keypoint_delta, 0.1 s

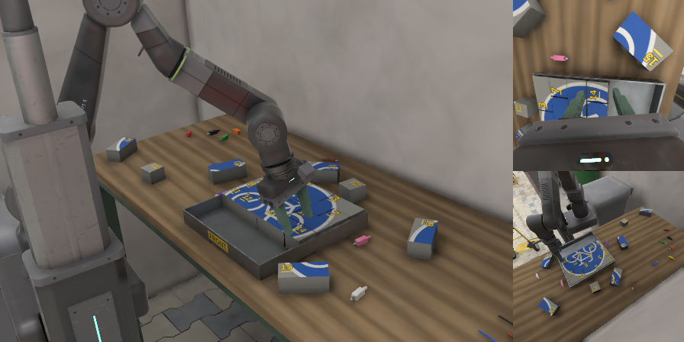R 42 621 1041, 23 97 5, -71 20 -67, 53. Camera 1555, -3 43 90, 100 7 0

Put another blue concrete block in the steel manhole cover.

R513489464469508521484499488
